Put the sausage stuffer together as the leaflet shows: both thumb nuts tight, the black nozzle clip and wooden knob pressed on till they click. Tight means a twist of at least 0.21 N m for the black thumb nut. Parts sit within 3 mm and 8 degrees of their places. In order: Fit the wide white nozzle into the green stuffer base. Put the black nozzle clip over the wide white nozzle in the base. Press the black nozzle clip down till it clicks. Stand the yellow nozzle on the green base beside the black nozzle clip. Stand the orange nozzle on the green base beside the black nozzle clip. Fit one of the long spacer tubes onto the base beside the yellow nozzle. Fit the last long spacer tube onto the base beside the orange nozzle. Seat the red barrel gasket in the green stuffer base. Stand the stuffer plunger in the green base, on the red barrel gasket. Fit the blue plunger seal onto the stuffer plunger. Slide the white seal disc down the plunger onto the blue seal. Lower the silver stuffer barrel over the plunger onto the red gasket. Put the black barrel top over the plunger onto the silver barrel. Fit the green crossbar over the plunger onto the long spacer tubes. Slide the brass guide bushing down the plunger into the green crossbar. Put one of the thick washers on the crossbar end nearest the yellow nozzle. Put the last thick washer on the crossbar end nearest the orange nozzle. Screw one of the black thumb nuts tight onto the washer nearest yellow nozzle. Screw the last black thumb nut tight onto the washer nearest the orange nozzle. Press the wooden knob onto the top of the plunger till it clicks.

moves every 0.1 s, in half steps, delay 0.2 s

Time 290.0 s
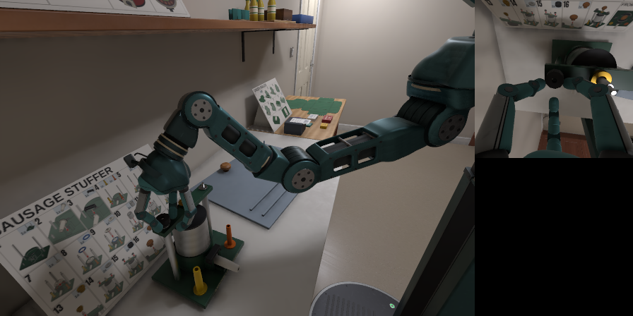C529 R456584343491599494581511558033t500475653i521512652m479512652e525570367

R474500541
R478502543t500505498
R483500527t500507497
R486498496t500505498
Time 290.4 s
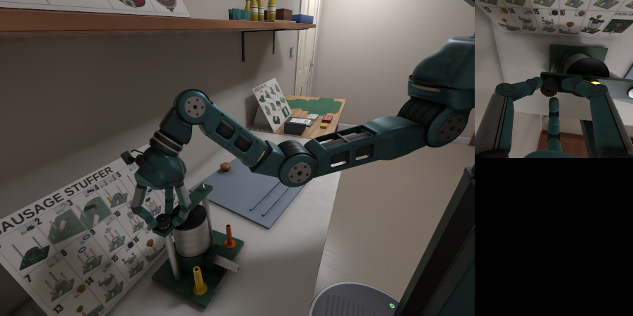C529 R451584348492599494581510558036t500471654i521512652m479512652e524566371

R486498470t500501500
R485502460t500499501
R479500454
R475504456m506496498
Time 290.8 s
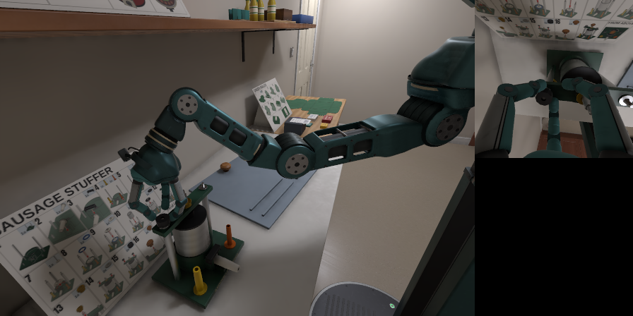C529 R449584349492600494581510558035t500477652i521512652m475515653e523561370

R486502473m507496498
R513500494
R535498505m501500500
R542500505
